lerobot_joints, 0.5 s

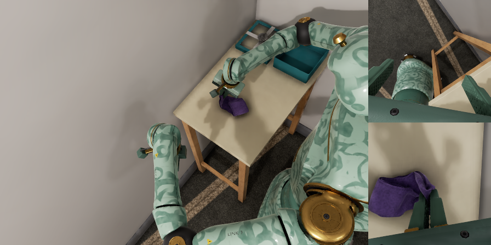R joints 57 34 -69 103 78 -107 11, 490 -159 75, 26 -3 -97, 96 -10 26, 5. L joints 87 41 -87 98 117 -107 115, 491 199 181, 0 0 -100, 41 -91 0, 110. Torso joints 359. Base. Camera 178 423 1161, 33 -33 -89, -87 -47 -15
{"right_j1.pos": 56.6, "right_j2.pos": 34.1, "right_j3.pos": -68.6, "right_j4.pos": 102.5, "right_j5.pos": 78.5, "right_j6.pos": -106.6, "right_j7.pos": 10.9, "right_grip.pos": 4, "left_j1.pos": 87.4, "left_j2.pos": 41.1, "left_j3.pos": -87.0, "left_j4.pos": 98.1, "left_j5.pos": 117.1, "left_j6.pos": -106.8, "left_j7.pos": 114.9, "left_grip.pos": 100, "t1.pos": 358.5, "forward.pos": 0.0, "left.pos": 0.0, "turn_left.pos": 0.0}

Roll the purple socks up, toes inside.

{"right_j1.pos": 47.9, "right_j2.pos": 35.6, "right_j3.pos": -76.4, "right_j4.pos": 121.3, "right_j5.pos": 57.4, "right_j6.pos": -120.7, "right_j7.pos": 43.3, "right_grip.pos": 2, "left_j1.pos": 87.4, "left_j2.pos": 41.1, "left_j3.pos": -87.0, "left_j4.pos": 98.1, "left_j5.pos": 117.1, "left_j6.pos": -106.8, "left_j7.pos": 115.0, "left_grip.pos": 100, "t1.pos": 358.5, "forward.pos": 0.0, "left.pos": 0.0, "turn_left.pos": 0.0}
